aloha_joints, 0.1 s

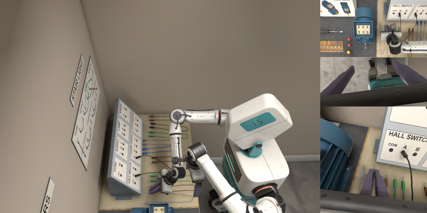R joints 92 17 -116 100 48 -69 106, 552 -61 877, 59 -6 -81, -11 -99 0, 10. L joints 139 23 -100 93 -45 98 -111, 365 74 1229, 0 0 -100, 0 -100 0, 128. Torso joints 391. Base. Camera 580 608 2427, -9 -64 -76, -99 17 -2
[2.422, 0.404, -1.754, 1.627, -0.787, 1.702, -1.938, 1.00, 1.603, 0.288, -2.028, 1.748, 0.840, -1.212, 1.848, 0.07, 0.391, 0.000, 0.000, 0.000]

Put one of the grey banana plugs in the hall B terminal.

[2.423, 0.401, -1.747, 1.616, -0.785, 1.713, -1.939, 1.00, 1.718, 0.399, -1.956, 1.768, 1.107, -1.211, 1.637, 0.00, 0.388, 0.000, 0.000, 0.000]
